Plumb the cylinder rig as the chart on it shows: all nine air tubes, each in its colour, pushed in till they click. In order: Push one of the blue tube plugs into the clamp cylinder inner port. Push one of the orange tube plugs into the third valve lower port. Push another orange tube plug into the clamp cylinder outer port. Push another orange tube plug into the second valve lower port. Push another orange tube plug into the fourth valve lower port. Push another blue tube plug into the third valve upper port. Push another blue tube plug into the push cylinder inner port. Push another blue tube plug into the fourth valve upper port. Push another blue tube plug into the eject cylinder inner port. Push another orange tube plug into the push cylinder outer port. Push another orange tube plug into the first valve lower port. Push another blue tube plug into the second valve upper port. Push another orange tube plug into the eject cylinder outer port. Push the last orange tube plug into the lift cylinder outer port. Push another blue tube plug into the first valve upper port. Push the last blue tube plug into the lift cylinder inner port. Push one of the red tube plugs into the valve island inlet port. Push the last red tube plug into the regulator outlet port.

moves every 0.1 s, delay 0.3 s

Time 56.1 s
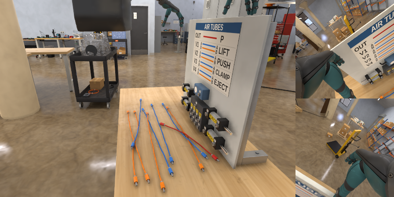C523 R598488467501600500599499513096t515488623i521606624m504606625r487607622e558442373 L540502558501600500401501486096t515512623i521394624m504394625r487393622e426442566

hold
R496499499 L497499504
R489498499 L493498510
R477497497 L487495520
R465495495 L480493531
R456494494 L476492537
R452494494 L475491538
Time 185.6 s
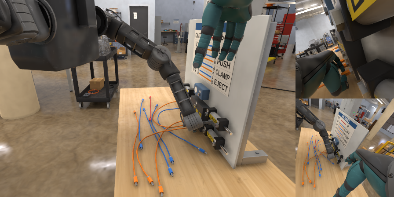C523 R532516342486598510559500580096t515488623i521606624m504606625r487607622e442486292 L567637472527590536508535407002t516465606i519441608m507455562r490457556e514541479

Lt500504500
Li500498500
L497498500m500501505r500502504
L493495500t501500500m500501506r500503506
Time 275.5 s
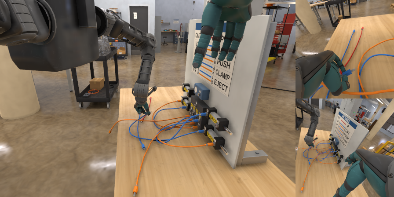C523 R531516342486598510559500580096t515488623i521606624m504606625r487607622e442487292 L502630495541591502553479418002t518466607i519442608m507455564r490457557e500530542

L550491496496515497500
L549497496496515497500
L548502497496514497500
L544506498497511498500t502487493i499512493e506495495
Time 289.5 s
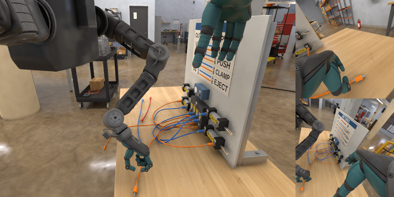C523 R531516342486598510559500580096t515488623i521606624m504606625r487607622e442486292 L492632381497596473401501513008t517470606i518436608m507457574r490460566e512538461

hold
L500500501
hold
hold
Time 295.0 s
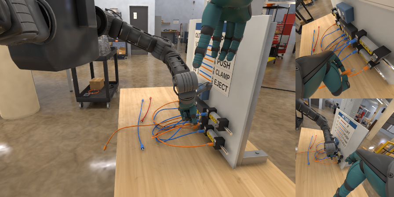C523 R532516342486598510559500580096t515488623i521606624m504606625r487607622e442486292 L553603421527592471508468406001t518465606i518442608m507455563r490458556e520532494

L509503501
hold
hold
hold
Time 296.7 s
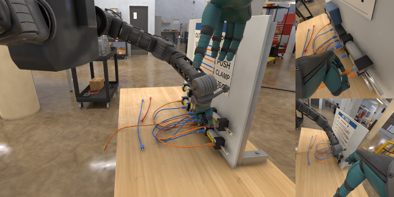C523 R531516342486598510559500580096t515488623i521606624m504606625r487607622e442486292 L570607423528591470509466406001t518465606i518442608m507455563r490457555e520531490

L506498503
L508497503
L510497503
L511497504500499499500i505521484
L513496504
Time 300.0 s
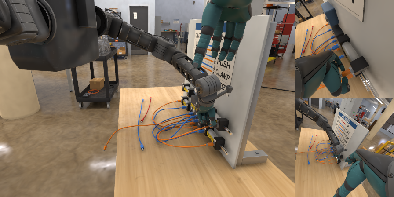C523 R532516342486598510559500580096t515488623i521606624m504606625r487607622e442486292 L572608423527591470509466406009t516470606i518436608m507456569r490460562e520531489

L493496499r500500501
L489490499
L485485499
L478486504501499501500
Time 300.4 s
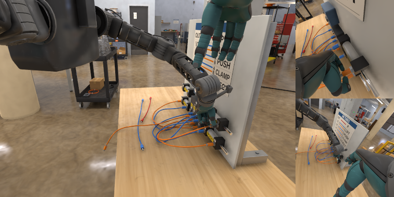C523 R532516342486598510559500580096t515488623i521606624m504606625r487607622e442486292 L572607423527591470509466406009t517470607i518435608m506457573r490460565e520531489

L471491510502497501500
L463500516503495501500
L457508520504493502500
L453512522505493502500
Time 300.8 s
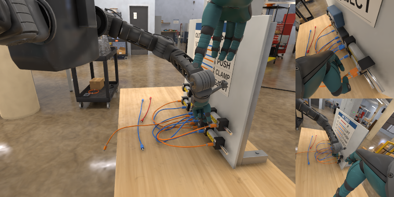C523 R532516342486598510559500580096t515488623i521606624m504606625r487607622e442486292 L565602423527592470509467406009t517470607i518435608m506457574r490460566e521530493

L453513523505493502500e490515518
L454513523505492502500e492510516
L453513523505492503500e496502513
L453513523505492503500e500495510
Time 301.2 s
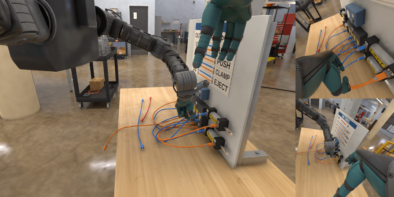C523 R532516342486598510559500580096t515488623i521606624m504606625r487607622e442487292 L547604431528593478518472406009t517470607i518435608m506457574r490460566e519533501

L453513524505492503500e499498509
L453513524504493503500e499498508
L453514523504493504500e496503508
L454513523505492503500e492510509
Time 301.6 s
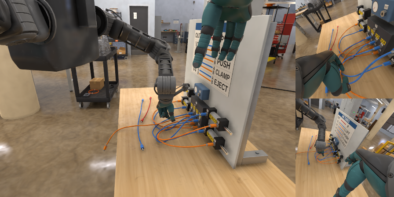C523 R532516342486598510559500580096t515488623i521606624m504606625r487607622e442486292 L526610442528595487530479407009t517470607i518435608m506457574r490460566e517535507

L453513523505492503500e489514510
L454513523504492504500
L455513523504492504500
L454513523504493503500
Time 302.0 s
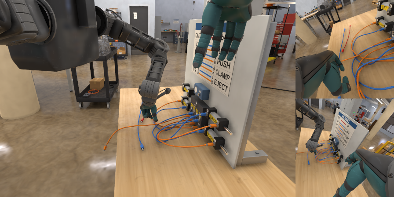C523 R532516342486598510559500580096t515488623i521606624m504606625r487607622e442486292 L506616452525597496541486410009t517470607i518435608m506457574r490460566e514536511

L454513523504493503500
L457514522503493504500
L460515520503493504500
L469518515502495502500
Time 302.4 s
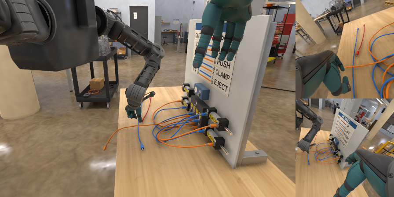C523 R532516342486598510559500580096t515488623i521606624m504606625r487607622e442486292 L486622463520598504551493414009t517470607i518435608m506457574r490460566e509543516

L480521510502497501500
L491519504501498501500
L497514501
L500507500
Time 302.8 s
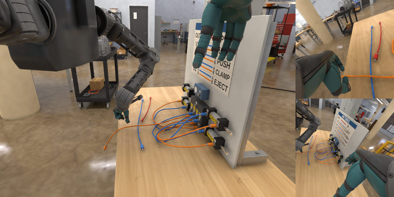C523 R531516342486598510559500580096t515488623i521606624m504606625r487607622e442486292 L469629471516598510559499420009t517470607i518435608m506457574r490460566e502548520

hold
hold
hold
L504503502500499500500
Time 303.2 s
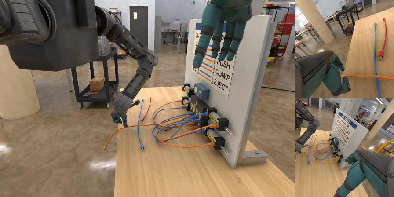C523 R532516342486598510559500580096t515488623i521606624m504606625r487607622e442486292 L466635473515598511561500421009t517470607i518435608m506457574r490460566e501551519

L508506505500497500500
L511510507500496500500
L512512507500496500500
L508513505
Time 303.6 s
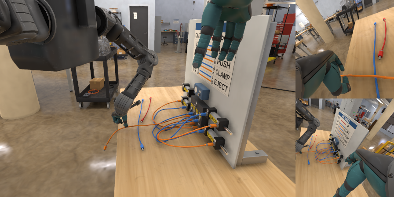C523 R531516342486598510559500580096t515488623i521606624m504606625r487607622e442486292 L467636473515598511562500421009t517470607i518435608m506457574r490460566e501551519

L503512502
L500509500500500500500
L500506499
L500503500
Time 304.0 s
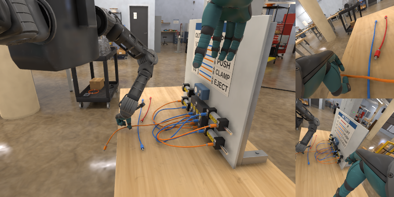C523 R532516342486598510559500580096t515488623i521606624m504606625r487607622e442486292 L471641476514598512565500424009t517470607i518435608m506457574r490460566e500550521

hold
hold
L500500500
Lt500495500i501505500
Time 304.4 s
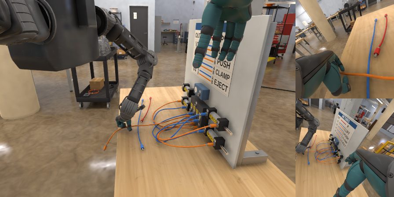C523 R532516342486598510559500580096t515488623i521606624m504606625r487607622e442486292 L471643476514598512565500424009t517470607i518435608m506457574r490460566e500551520

hold
Li501505500
Li500505500
Li500505500
Lt500498500i500505500
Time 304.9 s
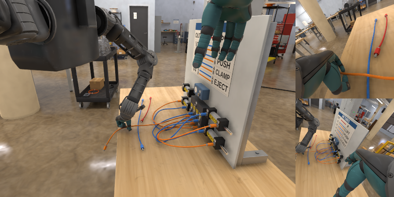C523 R532516342486598510559500580096t515488623i521606624m504606625r487607622e442486292 L471643476514598512565500424003t517466607i518440608m506457574r490460566e500551520

Lt500497500i501505500
Lt500496499i501506499
Lt500496499i501506498
Lt500496499i500502499
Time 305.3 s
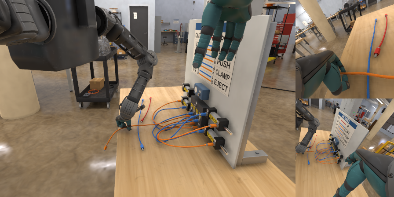C523 R532516342486598510559500580096t515488623i521606624m504606625r487607622e442486292 L471643476514598512565500424000t517465607i518444609m506457574r490460566e500551520

Lt501492495i502509494m500500499r500500499
Lt502483489i504517488m500500497r500500497
Lt503478484i504523482
Lm500500497r500500497
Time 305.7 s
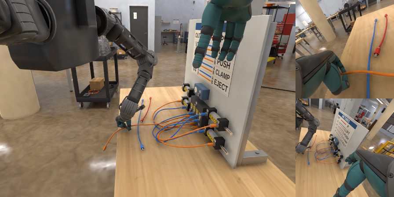C523 R532516342486598510559500580096t515488623i521606624m504606625r487607622e442486292 L471643476514598512565500424000t518464607i519446609m506457574r490460566e500551520

Li504521485m500500497r500500497
Lm500500497
Lm500500497r500500497
Lm500500497
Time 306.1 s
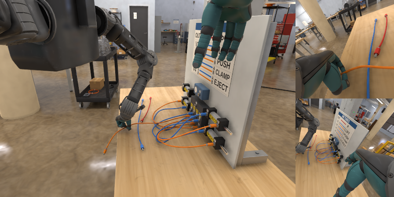C523 R532516342486598510559500580096t515488623i521606624m504606625r487607622e442486292 L471643476514598512565500424000t519462605i519447607m506456571r490460562e500551520

Lm500500497r500499497
Lm500500497
Lm500500497r500499498
Lm500499498r500499498
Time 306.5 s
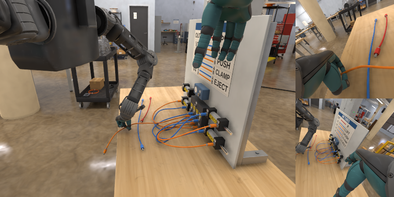C523 R532516342486598510559500580096t515488623i521606624m504606625r487607622e442486292 L471643476514598512565500424000t519462605i519447607m506456567r490460559e500551520

hold
Lm500499499r500499499
hold
hold
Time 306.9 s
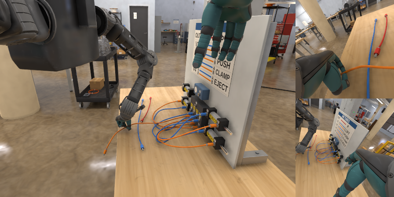C523 R532516342486598510559500580096t515488623i521606624m504606625r487607622e442486292 L471643476514598512565500424000t519462605i519447607m506456563r490458556e500551520

hold
hold
hold
hold
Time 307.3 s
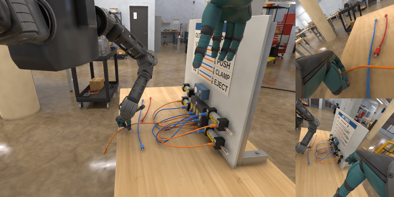C523 R532516342486598510559500580096t515488623i521606624m504606625r487607622e442486292 L471643476514598512565500424000t519462605i519447607m506455563r490457556e500551520

hold
hold
hold
hold
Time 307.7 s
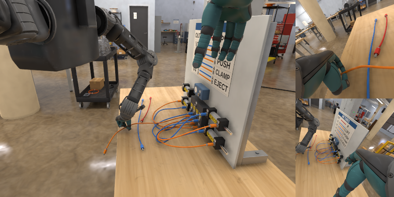C523 R532516342486598510559500580096t515488623i521606624m504606625r487607622e442486292 L471643476514598512565500424000t519462605i519447607m506455563r490457556e500551520

L501495500
L502489500
L504482500500499500500
L505476500500497500500
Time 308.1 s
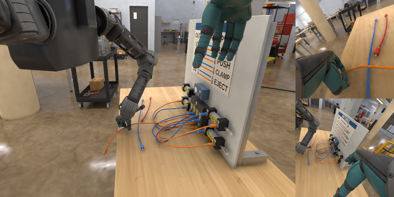C523 R532516342486598510559500580096t515488623i521606624m504606625r487607622e442486292 L471643476514598512565500424000t519462605i519447607m506455563r490457556e500551520

L508474500500493500500
L510474501500489500500
L512475501500486500500
L513476500500483500500
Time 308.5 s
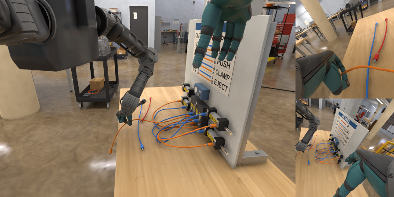C523 R532516342486598510559500580096t515488623i521606624m504606625r487607622e442486292 L473634476514598512568500426000t519462605i519447607m506455563r490457556e501548523

L512477500501481500500
L513478500501481500500
L513478500500482500500
L513477500500482500500
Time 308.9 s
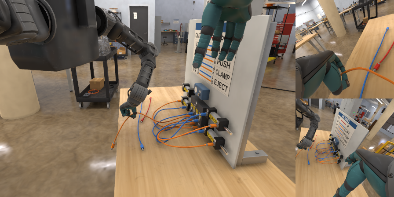C523 R532516342486598510559500580096t515488623i521606624m504606625r487607622e442486292 L478623476511598515583499444000t518462605i519447607m506455563r490457556e501542530

L513477500500481500500
L514478499500481500500
L515481495500482500500
L516485487500482500500
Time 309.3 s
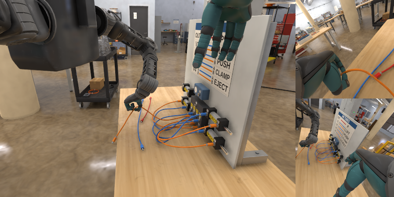C523 R532516342486598510559500580096t515488623i521606624m504606625r487607622e442486292 L483613476506598518595499469000t518462605i519447607m506455563r490457556e500536537

L519492476500482500500e509499491
L522497466500482501500e513505483
L523501460500481501500e514509478
L522502459500481500500
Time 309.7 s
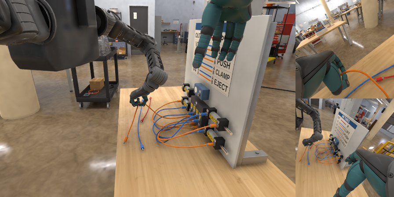C523 R532516342486598510559500580096t515488623i521606624m504606625r487607622e442486292 L489606472502598519600499496000t518462605i519447607m506455563r490457556e499531541

L522503461500482499500
L522504464500483499500
L515510476499486500500
L508516491499490500500
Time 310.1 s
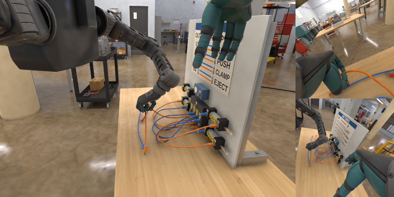C523 R532516342486598510559500580096t515488623i521606624m504606625r487607622e442487292 L499606455496598519597500524000t518462605i519447607m506455563r490457556e505534532

L499524510500495500500
L493530523500498499500
L490533530
L489533531
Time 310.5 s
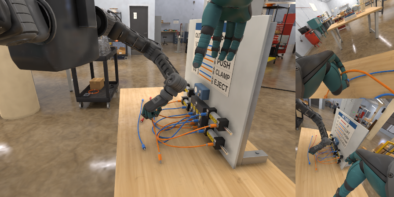C523 R532516342486598510559500580096t515488623i521606624m504606625r487607622e442487292 L505612447492598517591500541000t518462605i519447607m506455563r490457556e507538526

L490533530
L490532530
L491530529t503480487
L491527527
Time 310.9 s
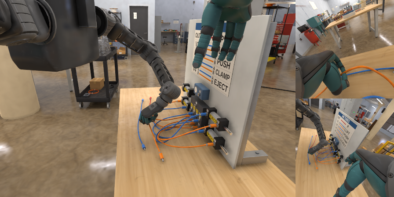C523 R532516342486598510559500580096t515488623i521606624m504606625r487607622e442487292 L500626460493598517591499542000t518462605i519447607m506455563r490457556e501540532

L493523521
L495518517
L497512511
L498507507
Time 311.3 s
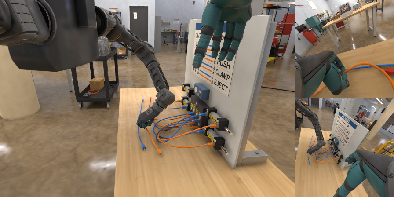C523 R532516342486598510559500580096t515488623i521606624m504606625r487607622e442487292 L496638472493598517591499542000t518462605i519447607m506455563r490457556e496541537

L499503503
hold
hold
hold
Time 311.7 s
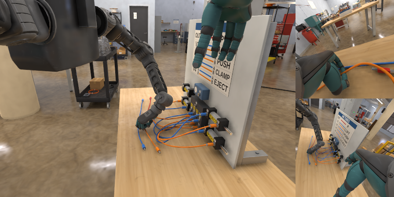C523 R531516342486598510559500580096t515488623i521606624m504606625r487607622e442487292 L495643476493598517591499542000t518462605i519447607m506455563r490457556e494542539

hold
hold
hold
hold
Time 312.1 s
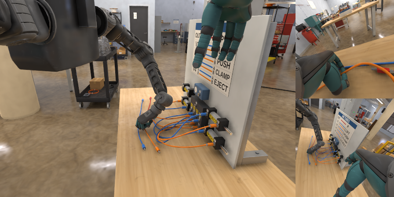C523 R532516342486598510559500580096t515488623i521606624m504606625r487607622e442487292 L495643476493598517591499542000t518462605i519447607m506455563r490457556e494542539

Lt502486492i503513491m500501503r500500502
Lt500501500i500499498m500501506r500502506
Lt499510502i498488500m500501506r500501507
Lt499512503i498486501m500500508r500501506
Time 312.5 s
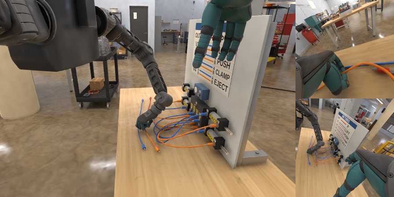C523 R532516342486598510559500580096t515488623i521606624m504606625r487607622e442487292 L495643476493598517591499542000t518462605i519447607m506455563r490457556e494542539

Lt499511503i498486501r500501505
Lt500504499i499492500m500501503
Lt500500499m500500502
hold
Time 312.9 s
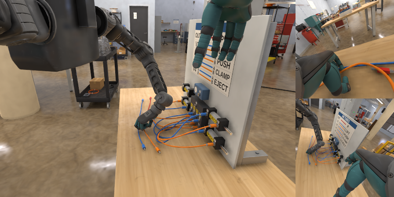C523 R532516342486598510559500580096t515488623i521606624m504606625r487607622e442487292 L495643476493598517591499542011t517472607i517434608m506457571r490459563e494542539

Li500501500
Li500502500
Li500503500
hold
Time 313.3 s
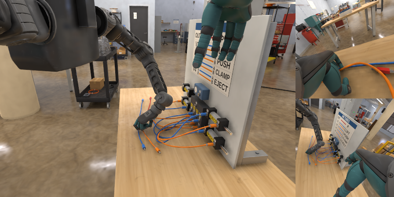C523 R532516342486598510559500580096t515488623i521606624m504606625r487607622e442487292 L495643476493598517591499542016t517474607i517429608m506456574r490460566e494542539

L500497500i500503500
L500492500
L501484501i500502500
L501477501
L500472501
L500470500i500501500
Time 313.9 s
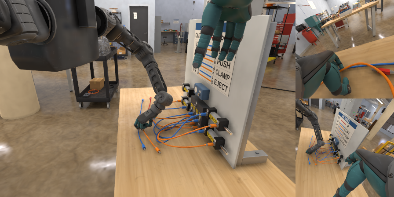C523 R531516342486598510559500580096t515488623i521606624m504606625r487607622e442487292 L495642476493598517591499542014t517473607i517432608m506456574r490460566e494541539

L500476500
L500484500
L500491500
hold
